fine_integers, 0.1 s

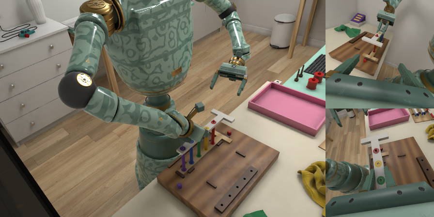R 375 -121 922, 0 71 -70, 100 0 0, 25. L 302 129 945, 22 -89 -39, -97 -24 0, 110. Base. Camera 799 -661 1588, -59 51 -62, 70 71 -9
37527,-12079,92173,-17574,-17585,-7367,2471,30190,12926,94532,17061,-13446,11319,11000,0,0,0

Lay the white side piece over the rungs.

37486,-12151,92140,-17611,-17655,-7380,4171,30174,12932,94537,17062,-13449,11319,11000,-5,1,-1
